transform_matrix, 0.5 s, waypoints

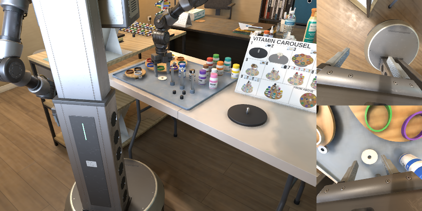R 425 -209 763, -1 0 -100, 62 -79 0, 67. L 95 248 584, 8 -3 -100, -13 -99 2, 110. Base. Camera -934 -457 1373, 84 17 -51, 18 -98 -3
right matrix: 0.785 0.619 -0.007 0.425 0.619 -0.785 0.000 -0.209 -0.005 -0.004 -1.000 0.763; gripper: 0.067
left matrix: 0.989 -0.126 0.082 0.095 -0.124 -0.992 -0.026 0.248 0.084 0.015 -0.996 0.584; gripper: 0.110
base: 0.000 0.000 0.000

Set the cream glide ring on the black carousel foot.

right matrix: 0.790 0.612 0.000 0.427 0.612 -0.790 0.001 -0.209 0.000 0.000 -1.000 0.738
left matrix: 0.989 -0.126 0.082 0.095 -0.124 -0.992 -0.026 0.248 0.085 0.015 -0.996 0.584
base: 0.000 0.000 0.001
